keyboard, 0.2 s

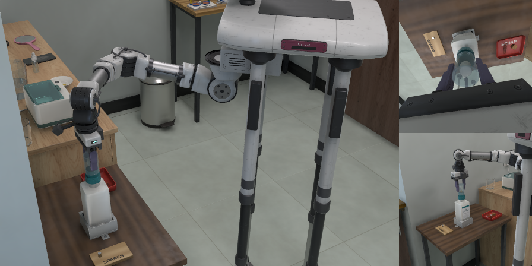R -329 939 1344, 0 100 1, -50 -1 86, 44. Base. Camera 1204, 0 53 85, 100 -1 0

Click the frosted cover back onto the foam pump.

> f8 x9
